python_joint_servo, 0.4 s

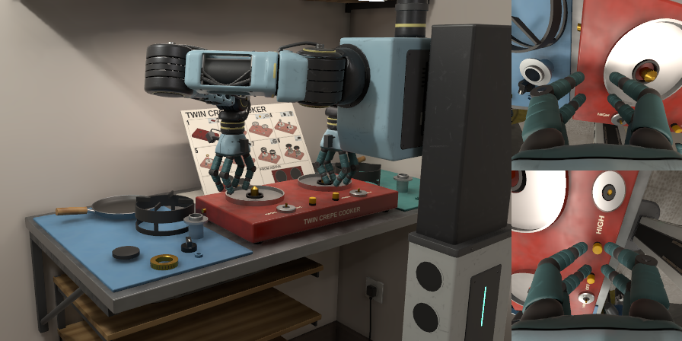R joints 62 34 -80 131 -111 100 83, 304 -63 115, 0 1 -100, -99 -16 0, 22, tips 19 -20 132, 19 18 131, -19 14 130, -19 -16 130. L joints 95 53 -108 116 -94 76 -17, 419 185 113, 0 -1 -100, 16 -99 1, 33, tips 19 25 131, 19 -25 131, -19 -25 131, -19 25 131. Torso joints 712. Base. Camera -664 938 464, 77 -59 -23, -60 -80 1
right.servo_j([1.089, 0.595, -1.389, 2.280, -1.939, 1.743, 1.453])
right.gripper.move(0.022)
right.move_thumb(0.019, -0.020, 0.132)
right.move_index(0.019, 0.018, 0.131)
right.move_middle(-0.019, 0.014, 0.130)
right.move_ring(-0.019, -0.016, 0.130)
left.servo_j([1.662, 0.919, -1.884, 2.031, -1.633, 1.321, -0.297])
left.gripper.move(0.033)
left.move_thumb(0.019, 0.025, 0.131)
left.move_index(0.019, -0.025, 0.131)
left.move_middle(-0.019, -0.025, 0.131)
left.move_ring(-0.019, 0.025, 0.131)
torso.move(0.712)
base.move(0.000, 0.000, 0.000)

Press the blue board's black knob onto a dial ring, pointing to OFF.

right.servo_j([1.063, 1.029, -1.289, 2.401, -1.865, 1.648, 1.214])
right.gripper.move(0.024)
right.move_thumb(0.019, -0.020, 0.131)
right.move_index(0.019, 0.019, 0.131)
right.move_middle(-0.019, 0.019, 0.131)
right.move_ring(-0.019, -0.019, 0.131)
left.servo_j([1.685, 1.181, -1.922, 2.161, -1.675, 1.342, -0.554])
left.move_middle(-0.019, -0.025, 0.132)
torso.move(0.716)
base.move(0.000, 0.000, -0.001)
